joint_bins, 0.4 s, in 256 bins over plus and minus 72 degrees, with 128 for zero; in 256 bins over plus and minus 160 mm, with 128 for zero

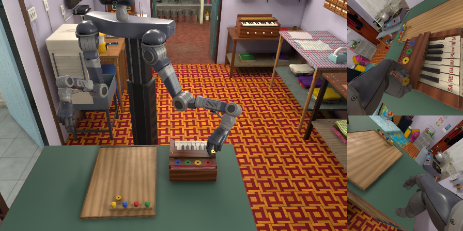R joints -34 10 32 114 12 -89 -26, 439 -118 998, 0 0 -100, 86 50 0, 64, tips 15 7 125, 24 86 125, 6 86 125, -10 40 66, -22 39 59. L joints 81 41 -3 56 40 -102 -94, 271 620 937, 0 -1 -100, -93 38 0, 18, tips 16 -30 124, 24 -62 126, 7 -64 125, -10 -42 56, -22 -42 51. Torso joints 709. Base. Camera 1336 858 1890, -76 -32 -56, -39 92 0

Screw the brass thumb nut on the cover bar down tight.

128 128 128 128 128 128 128 170 128 128 128 128 128 128 128 128 128 128 128 128 128 128 128 121 157 110 79 126 115 65 7 127 128 128 128 128 128 128 128 128 128 127 127 128 128 128 128 128 128 128
